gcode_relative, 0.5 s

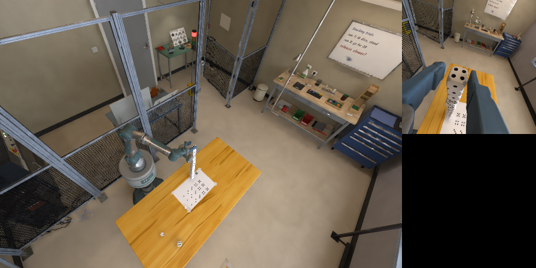R 441 392 708, 2 88 -47, 100 -2 1, 49. Base. Camera 959 -202 1926, -38 48 -79, 72 69 8

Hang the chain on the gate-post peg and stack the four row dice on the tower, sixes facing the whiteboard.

G91 G1 X18.5 Y-36.2 Z69.9 A-3.4 B-2.2 C1.0 S57.6
